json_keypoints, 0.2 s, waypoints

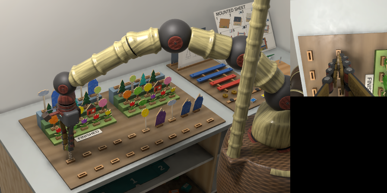R 261 727 89, -1 0 -100, 95 33 -1, 3. Base. Camera -1031 849 1155, 80 -26 -55, -28 -96 4
{"arm": {"points": [262.2, 726.4, 209.5, 250.2, 722.8, 89.6, 271.9, 730.3, 89.4]}, "base": [0.0, 0.0, 0.000]}

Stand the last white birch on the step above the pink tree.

{"arm": {"points": [264.6, 722.4, 251.3, 254.3, 719.4, 131.3, 273.2, 725.9, 131.2]}, "base": [0.9, 0.5, 0.000]}
